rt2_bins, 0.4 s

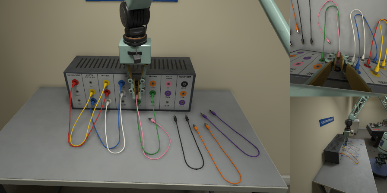R 770 312 124, 5 0 -100, 1 100 0, 12. Base. Camera -8 254 619, 84 2 -55, 3 -100 0

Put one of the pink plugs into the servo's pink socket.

0 135 127 127 128 128 128 255 128 128 128
